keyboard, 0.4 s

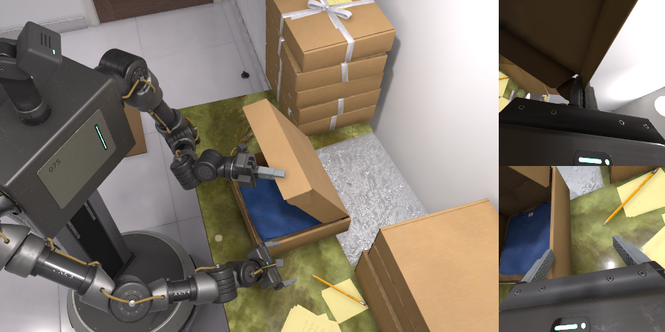R 75 1408 592, 61 67 44, 42 20 -89, 110. L 64 1148 739, 97 -10 -23, -11 -99 -4, 2. Camera 1491, -2 83 56, 100 2 0

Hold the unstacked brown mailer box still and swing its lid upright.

L> d61 r34 w21 k3 j6 x2
